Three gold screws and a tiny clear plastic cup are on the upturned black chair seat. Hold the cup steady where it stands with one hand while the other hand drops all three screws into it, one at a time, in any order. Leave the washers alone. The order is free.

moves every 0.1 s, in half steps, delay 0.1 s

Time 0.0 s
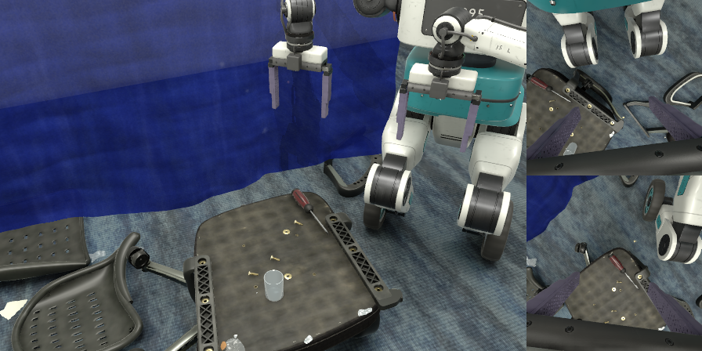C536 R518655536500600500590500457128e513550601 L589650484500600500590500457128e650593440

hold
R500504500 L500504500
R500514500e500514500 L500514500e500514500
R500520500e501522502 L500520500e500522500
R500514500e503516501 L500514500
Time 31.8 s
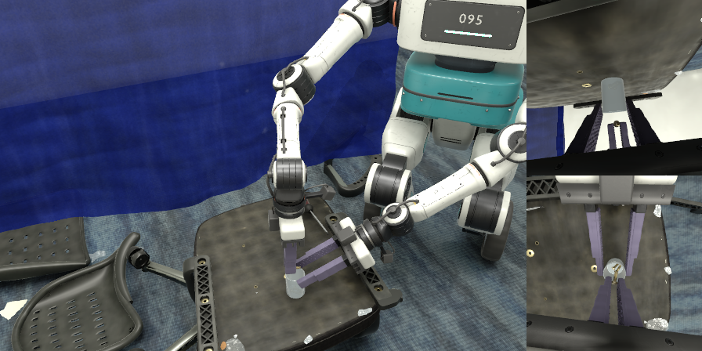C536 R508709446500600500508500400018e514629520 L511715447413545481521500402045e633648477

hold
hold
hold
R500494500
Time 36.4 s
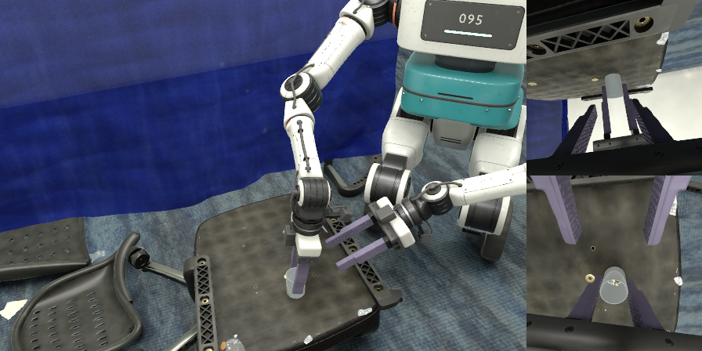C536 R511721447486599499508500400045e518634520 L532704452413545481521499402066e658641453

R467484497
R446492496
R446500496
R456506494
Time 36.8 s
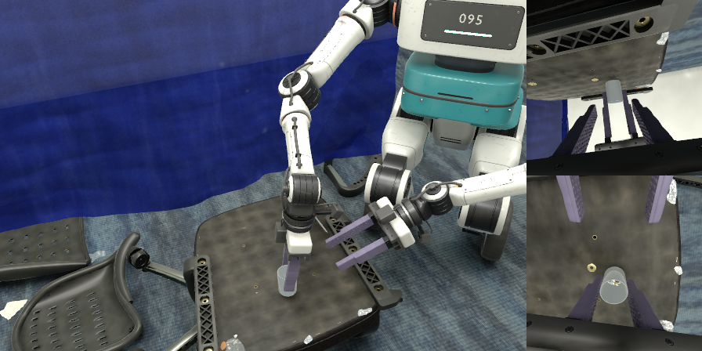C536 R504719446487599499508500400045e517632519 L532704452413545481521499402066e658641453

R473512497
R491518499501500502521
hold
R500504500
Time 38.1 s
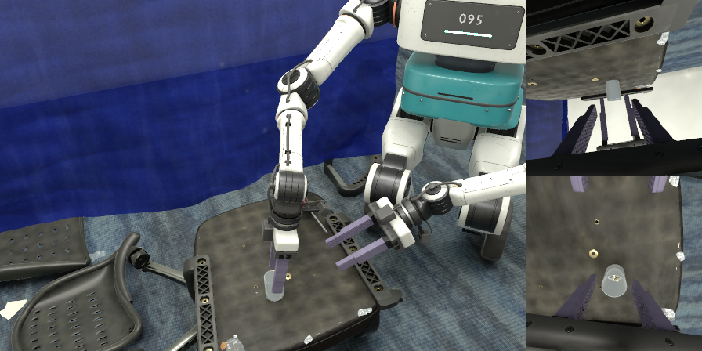C536 R499714446486599499508500400066e515629519 L532704452412544481521500402066e658641453

R523416541
R519438536
R512460523 L500500500502500499500
R506482511
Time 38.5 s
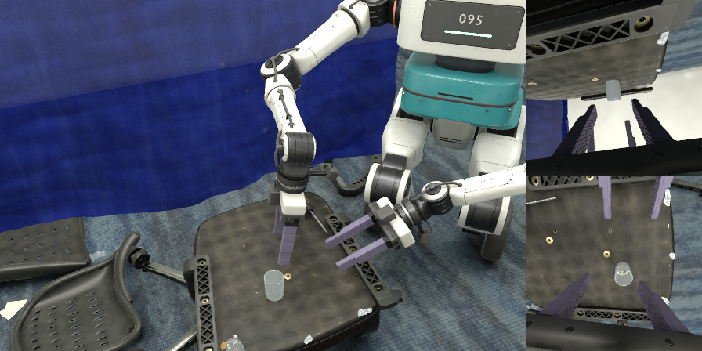C536 R503696453485599499508500400090e506625528 L532704452412544481521499402066e658641453

R501494504
hold
hold
hold
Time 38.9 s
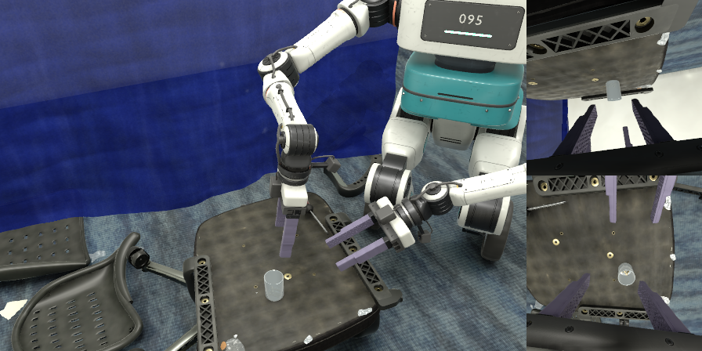C536 R504694454486599499508500400090e505624530 L532704452413545481521500402066e658641453

hold
hold
hold
hold
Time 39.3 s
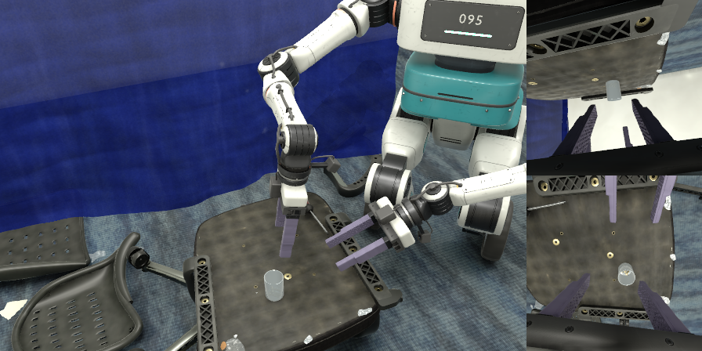C536 R504694454486599499508500400090e505624529 L532704452413545481521500402066e658641453

hold
hold
hold
hold
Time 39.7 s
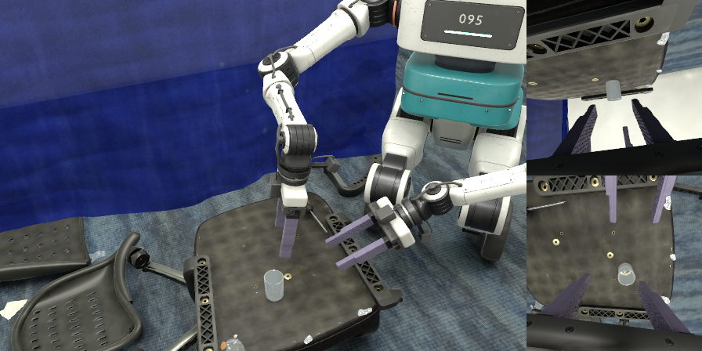C536 R504694454486599499508500400090e505624529 L532704452413545481521500402066e658641453

done
